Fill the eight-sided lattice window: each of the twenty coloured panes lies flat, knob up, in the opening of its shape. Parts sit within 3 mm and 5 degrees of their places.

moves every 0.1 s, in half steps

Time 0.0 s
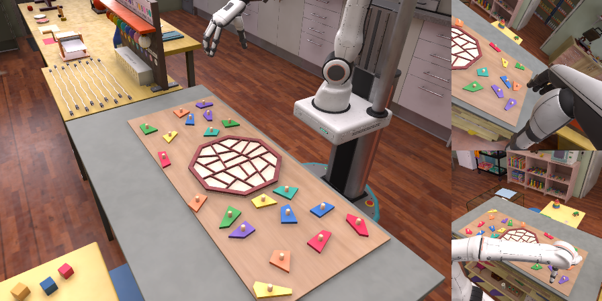C537 R502637604501600500412500452136t521485675i530648677m506649678r482650673l460647646e624565587

hold
B502504501
B508515503
B515529506
B521542508
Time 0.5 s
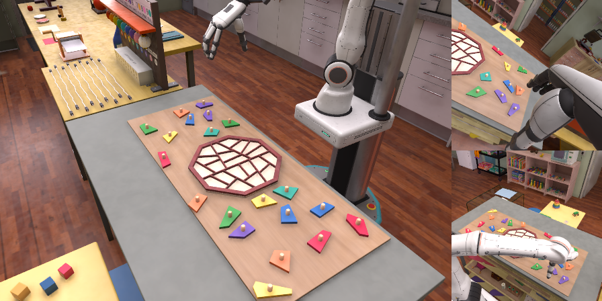C537 R502638594501600499413500451136t521484675i530648677m506649678r482650673l460647646e624565581

B524549510
B525549510
R500500500 B523544509
B519536507
B512523505
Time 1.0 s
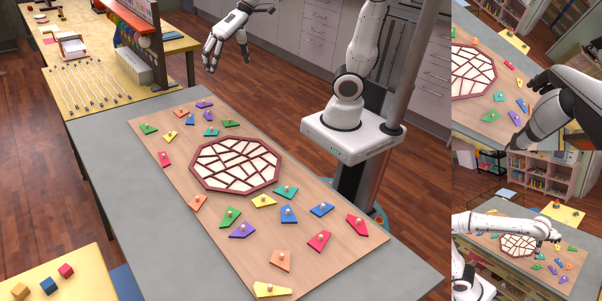C537 R503638562501600500414501448136t521484675i530648677m506649678r482650673l460647646e626565553

hold
hold
R501500506500500500500 B500500500
hold
Ri501500500m501500500r500485502l500497502
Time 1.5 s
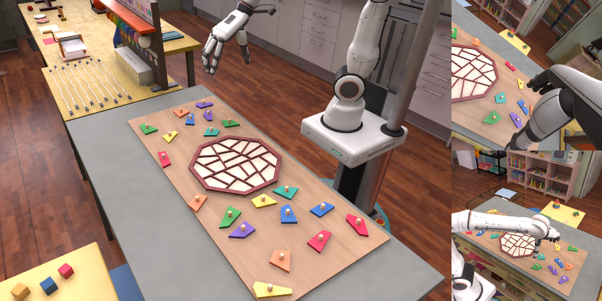C537 R504638561501600501414501448136t521484675i530648677m506649678r482649673l460647646e626565550

Ri503500500m502500500r501441491l502469509
Ri503500500m503500500r502416458l509424494
Rr503430425l510414454
Rr502469435l506446436
Ri501500500l501487452
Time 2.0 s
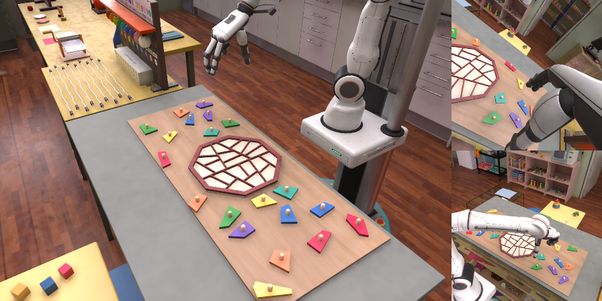C537 R504638561501600501414501448136t521484675i533648677m509649678r485557599l469553598e626565550

Rr501500492l499502479
Ri500498501r501500497l501502491
R498498502t500506501i500491501m500494500
R495498505500502500500t500511502i500486501m500488500l501500498
R487500516500510500500t500512501i500488500m500488500
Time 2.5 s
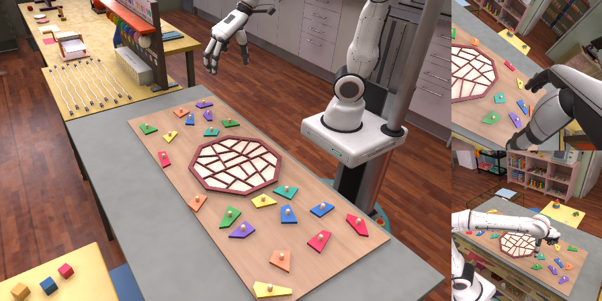C537 R503637562501600501414501449129t522490676i533638679m509643678r486557594l470556585e626565550

R474500532500518500500t500513500i500490499m500488500
R456504551500528500500t500510500i500489500m500488500
R440510568500538502500t500511500i500488500m500488500
R430522578500542502500t500512500i500487500m500488500
R429536582500544502500t500510500i500488500m500488500
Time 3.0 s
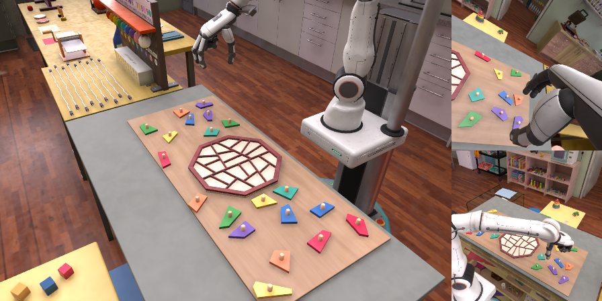C537 R488641579501600499402501479087t522511677i533617678m509621678r486557594l470556585e616564554

R437546572502540502500t500510500i500488500m500488500
R451550554504530503500t500510500i500488500m500488500
R467544536504520503500t500510500i500488500m500488500
R484532519504512503500t500510500i500488500m500488500
R497518507t500510500i500488500m500488500
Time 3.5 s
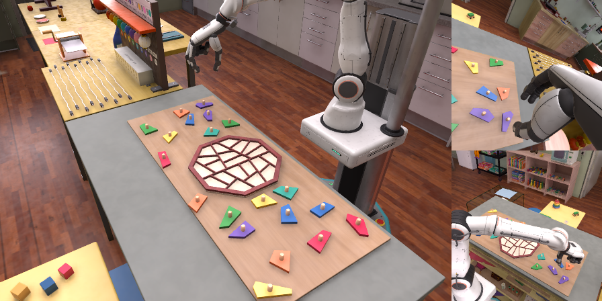C537 R478652590501600499400501500052t522526677i533598678m509602678r486557594l470556585e604566558

Rt500510500i500489500m500488500
Rt500511500i500495500m500490500
R500498498500500502500t500511500i500497500m500495500
Rt500504499i500497499m500498499
Rt501516496i499490498m500491497r499501497l501500497
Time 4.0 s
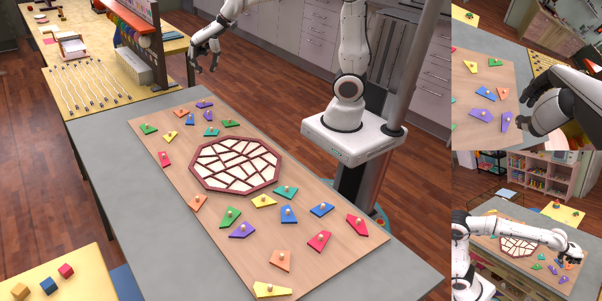C537 R478653590500600500400500500028t522540676i533588678m509590677r486557594l470556585e605566558

Rt500504500i501500500m500499500r499500500l501500500
Rt500511498i499497499m500496499r500500498l500500499
R502498500t499495502i501505501m500504502r500500502l500500501
R502496498t499496501i500503501r500500501
R502496498
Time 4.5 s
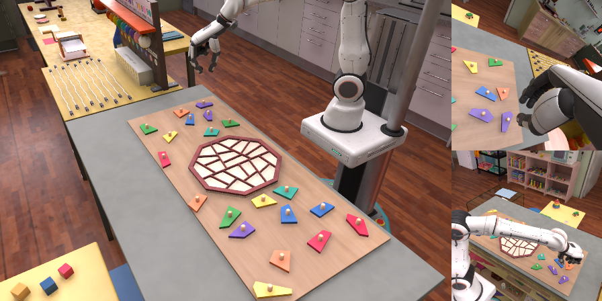C537 R478652590500600500400500500023t521544676i534589678m509589678r486557594l470556584e605566558

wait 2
R502500500
R502510500e500510500
R502526500e500526500
R502540498e500538500
R502550498e500542500
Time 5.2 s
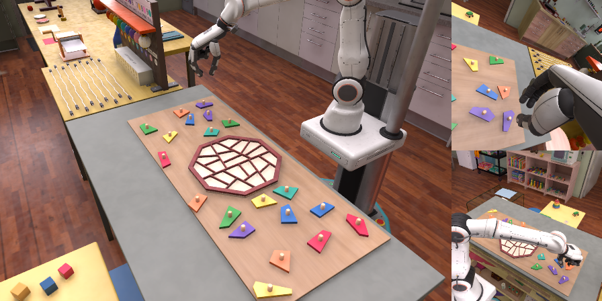C537 R478658590500600500400500500024t521544677i534589678m509589678r486557594l470556584e605570558

R500548498e500542500
R500542500e500542500
R502538500e500542500
R502540500e500542500
R502536500e502540500
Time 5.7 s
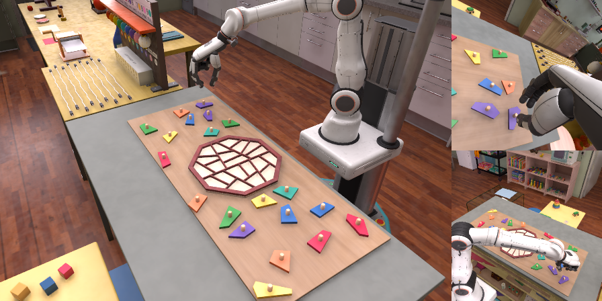C537 R478670590500600500400500500024t521544677i534589678m509589678r486557594l470556584e605582558

R500528500e502540498
Re502526498
R502502498
hold
hold
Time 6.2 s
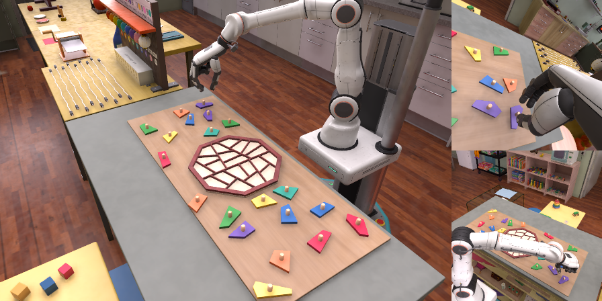C537 R478674590500600500400500500024t521544677i534589678m509589678r486557594l470556584e605587558

hold
R492524509500506500500
R484550519500512500500
R479564523500512500500
R482558521502512500500
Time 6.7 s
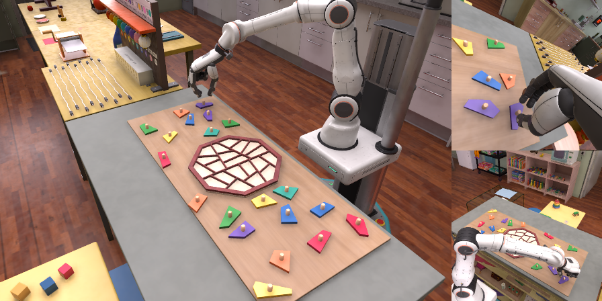C537 R475684594501600499400501507024t521544677i534589678m509589678r486557594l470556584e600588560

R490534512
R497510504
hold
hold
R502510498t500503500i500497500m500497500
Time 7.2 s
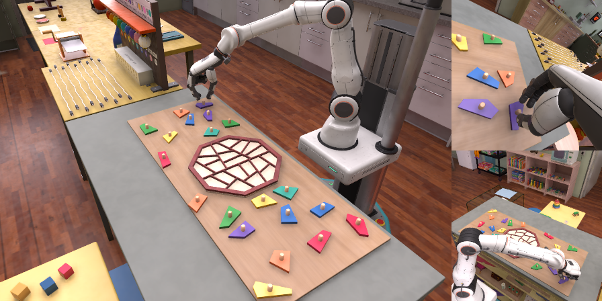C537 R474687595500600500400500509024t521544677i534589678m509589678r486557594l470556584e598589561

R502520498t500505500i500494500m500494500
R502526500t500505500
R500522500t500505500i500494500m500494500
R500514500t500504500i500494500m500494500
R502506500t500504500i500494500m500494500
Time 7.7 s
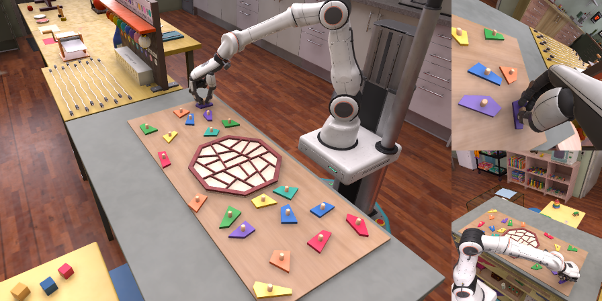C537 R474693595500600500400500509008t521551677i534580679m509580678r486557594l470556584e596589562

R502502500t500504500i500494499m500494499
Rt500504500i500494499m500494499
Rt500502499i500498499m500499499
Rt501504498r500501497l501500497
Ri499499499r500500496
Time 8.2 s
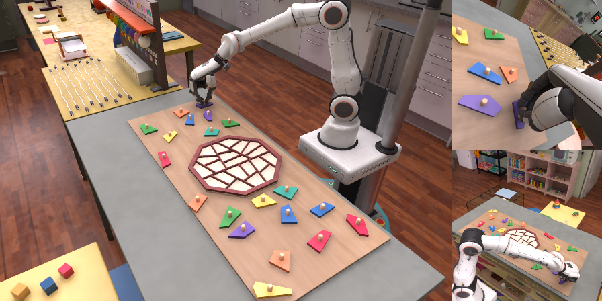C537 R474693595500600500400500509003t521553676i534577678m509577678r486557592l470556583e596589562

Rt501505499i499497500m500498500r500500496l501500496
Rr500501496l500501497
R502496498
R502490498
R502480498
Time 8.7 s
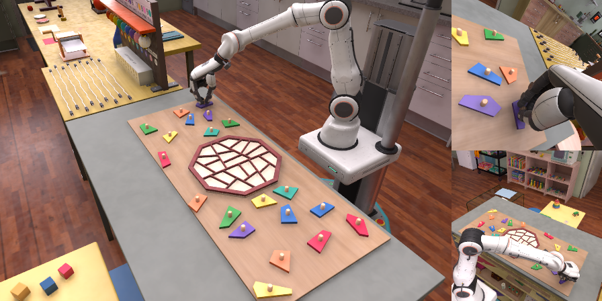C537 R474692595500600500400500509002t521553677i534577679m509576678r486558587l470557579e596589562

R500466498
R501456494i499496498r500501498l501500499
R502452480
R505458462
R506468436
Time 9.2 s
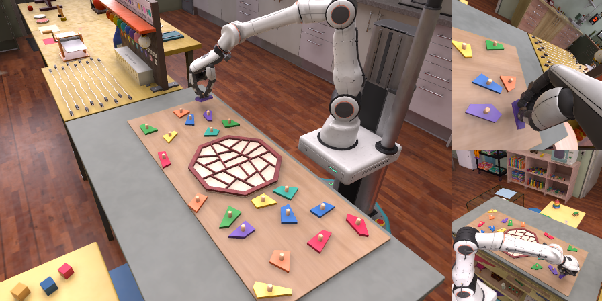C537 R474681589500600500400500510002t521553677i534576678m509576678r486559586l470557578e601588559

R509480412500498500500
R511492390
R512498374500498500500
R513500368500496500500
R511498366
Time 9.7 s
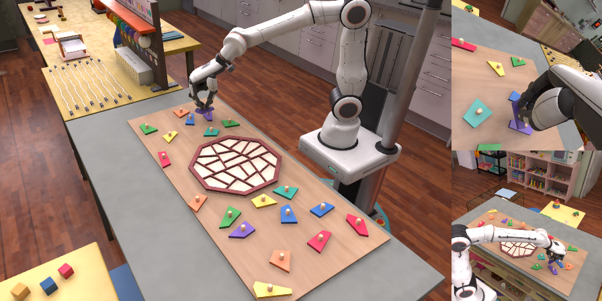C537 R477680557500600502400500507002t521553677i534576678m509576678r486559586l470557578e609586554

R512498364498496500500
R514500364
R513500366496498499500
R511500368496496499500
R511500368
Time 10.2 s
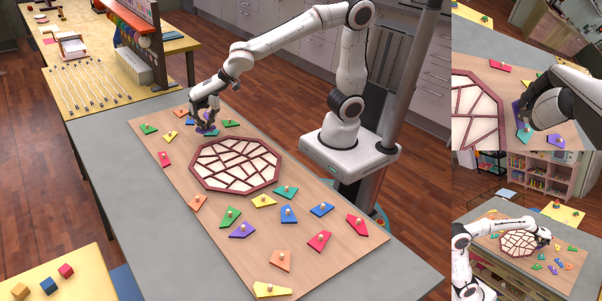C537 R480680521500600501400500505002t521553677i534576678m509576678r486559586l470557578e609586550

R513500368
R510502382498498502500
R509508400498496502500
R508516428
R505520454
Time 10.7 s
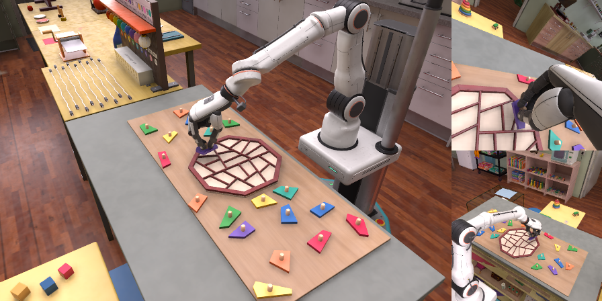C537 R482682494499600502400499503002t521553677i534576678m509576678r486559586l470557578e603588544

R502524478
R501524494
R502520500
R502512502
R502504502498500500500
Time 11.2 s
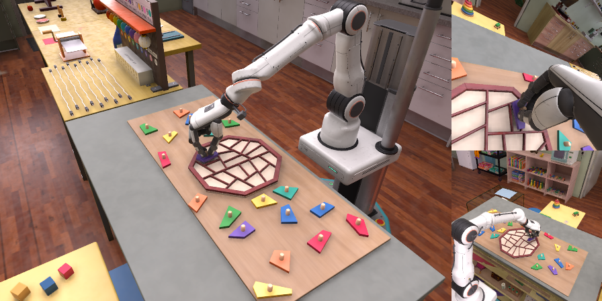C537 R482688492499600501400499503002t521553677i534576678m509576678r486559586l470557578e601588543

hold
hold
hold
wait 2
R499498504
hold
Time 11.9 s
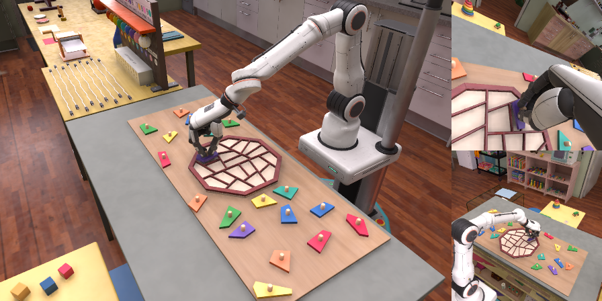C537 R482687492499600500400499503002t521553677i534576678m509576678r486559586l470557578e601588543

hold
hold
R504500503502508502500
R504502503504518503500
R502504500504516503500
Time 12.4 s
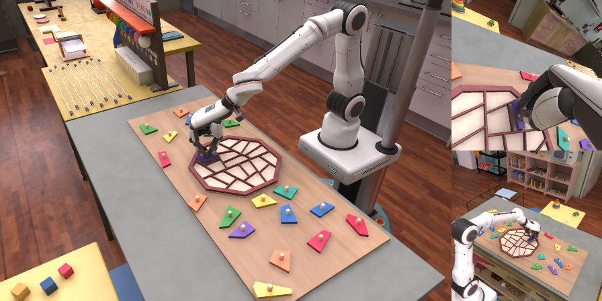C537 R482688493498600501401498511002t521553677i534576678m509576678r486559586l470557578e601588542

R502506500502512502500
R502510502
R502514502
R502512500
R502508500i499498500
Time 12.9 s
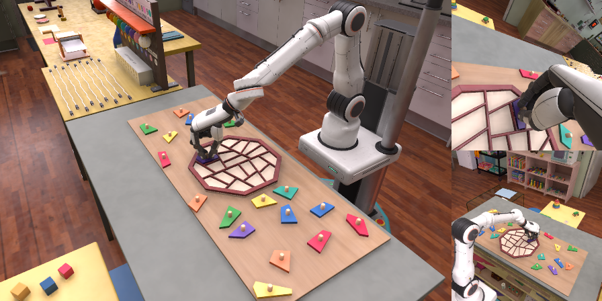C537 R482691492497600502401497514002t521552677i534576678m509576678r486559586l470557578e600589541

R500506502
hold
hold
R502500502
R502494502
R502488502
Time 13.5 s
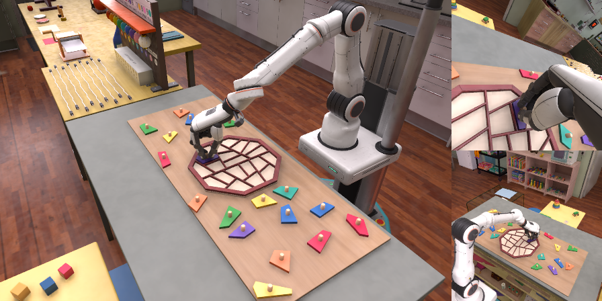C537 R482690493497600502401497514002t521553677i534576679m509576678r486559586l470557578e600589541

R502482502
R502482502
R500488500
R500494500
hold
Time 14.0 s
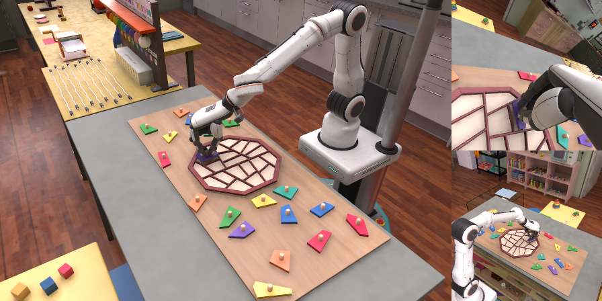C537 R482687493498600502401497514002t521553677i534576679m509576678r486559586l470557578e600589541

R502498502
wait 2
R502502502498502502500
R500506502496502501500
R500510502496500501500
R502512500
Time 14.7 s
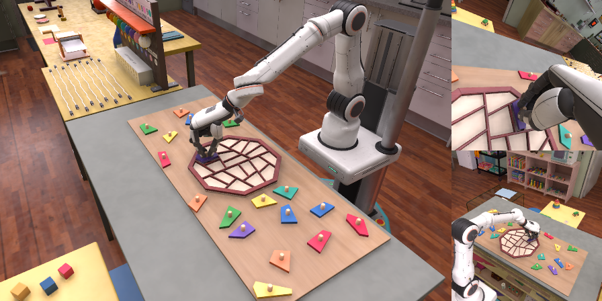C537 R482689493497600500401497515002t521553677i534576679m509576678r486559586l470557578e601589542

R502512500
R500508502
R502504502
hold
hold
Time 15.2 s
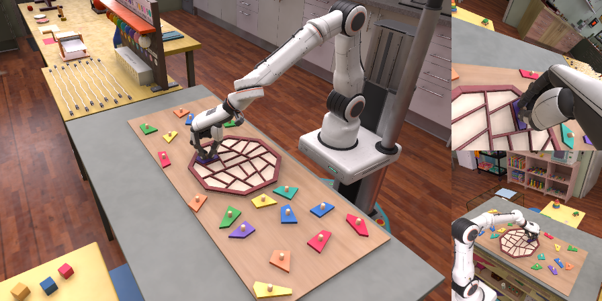C537 R482691492497600500401497515002t521553677i534576679m509576678r486559586l470557578e600589541

hold
R500500502t501503499i500499499
Rt500499500i500499500m500499500
Ri500501500m500501500
Rt500498500i500502500m500502500
R502498500t500498500i499503500m500503500
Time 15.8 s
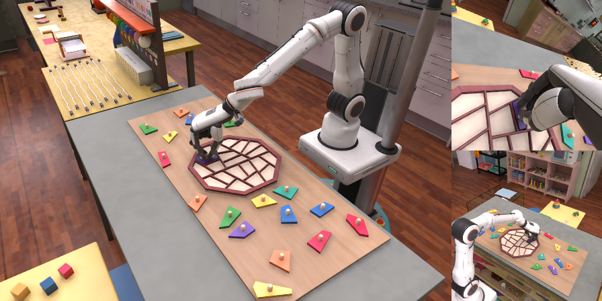C537 R482691493497600500401497515005t521551677i534578679m509577678r486559586l470557578e600589541

R502496500t500497500i499503500m500504500
R502488500t500492500i500510500m500511500r500500503l500499502
R502480502t500492500i500511500m500511500
R497468506500502500500t500496500i500508500l500500504
R490460510r499500503l500500502
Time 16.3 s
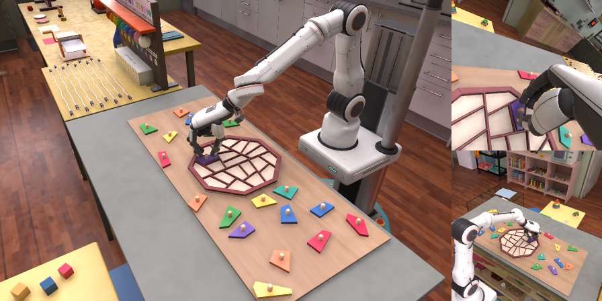C537 R482688493497600500401497516025t521543677i533589679m509589678r486559589l470556581e601588542

R475458522500506500500i500500499l500500503
R461464535500510500500r500500503
R439478554500516498500r500499502l501500502
R419488570500520498500r500499502
R405496580500524498500
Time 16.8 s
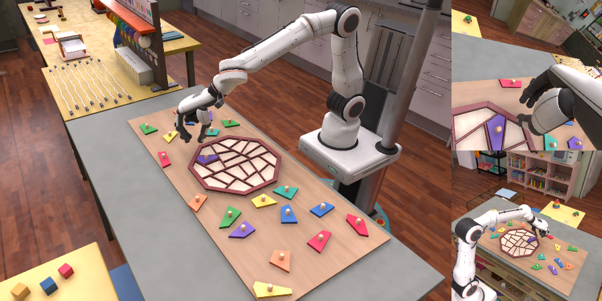C537 R468680504498600500404498527025t521544677i533589678m509590678r486558593l470556584e594590541

R398498586500526500500r500499501
R395500590502528500500
R395500590502528500500
R396502588502526502500
R397508590502526502500
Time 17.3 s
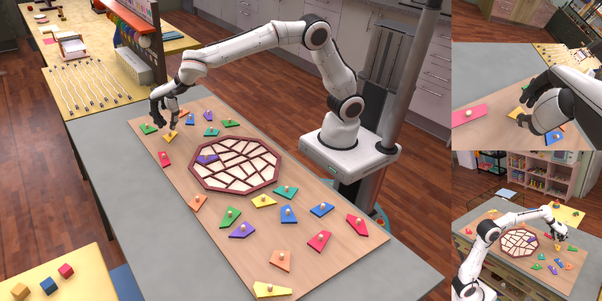C537 R440680527500600500413500550025t521544677i533589678m509590678r486557594l470556584e571601540

R405516584502524502500
R415520571500522502500
R434522557502518502500
R454522540502512502500
R474516521502506502500
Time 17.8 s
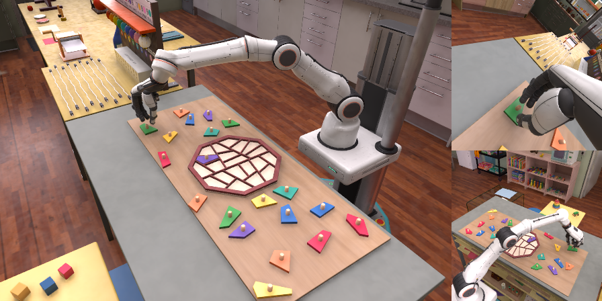C537 R420686545501600500424501565025t521544677i533589678m509590678r486557594l470556584e550619543

R488510510
R498502502502502502500
hold
hold
R502498500
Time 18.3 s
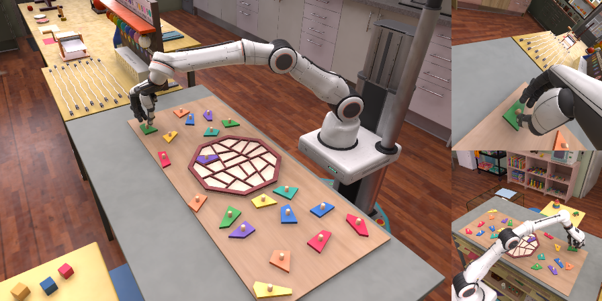C537 R418687546501600500425500566025t521544677i533589678m509590678r486557594l470556584e549622543

hold
hold
R502498498
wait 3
R502508500t500505500i501496500m500494499
R502518498500498500500
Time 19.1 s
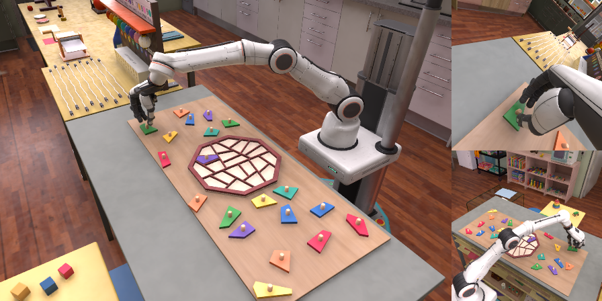C537 R418688546501600500425500566023t521545677i533589678m509589678r486557594l470556584e549622543

R502524498t500505500i500496500m500495500
R502520500t500505500i500496500m500496500
R502514500t500505500i500496500m500496500
R502506500t500505500i500495500m500495500
Rt500505500i500495500m500495500
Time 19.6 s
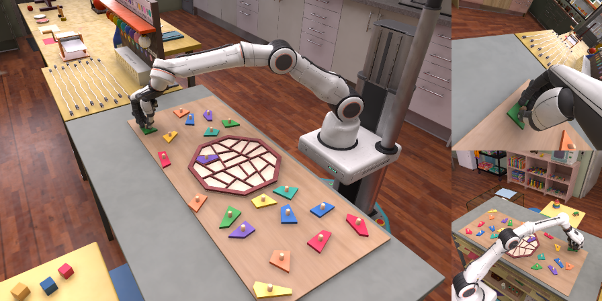C537 R418693546501600500424500565007t521553677i534582678m509580678r486557594l470556584e548622543

Rt500505500i500495500m500495500
Rt500500499i499500500m500498500
Rt500504498i499499499m500499499r500500499l500500499
Rr500501496l500500497
Rt500505499i500497499r500500496l501500496
